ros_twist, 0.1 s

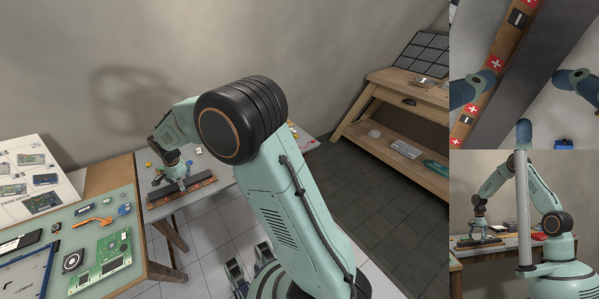R 447 219 38, 0 0 -100, 100 6 0, 61, tips 0 -39 147, 33 19 146, -33 19 146. Camera 50 178 625, 62 -27 -73, -40 -92 0

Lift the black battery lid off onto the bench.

twist: {linear: {x: 0.000, y: 0.000, z: 0.000}, angular: {x: 0.00, y: 0.00, z: 0.00}}
gripper: {position: 0.061}
thumb: {thumb_x: 0.000, thumb_y: 0.000, thumb_z: 0.000}
index: {index_x: 0.000, index_y: 0.000, index_z: 0.000}
middle: {middle_x: 0.000, middle_y: 0.000, middle_z: 0.000}
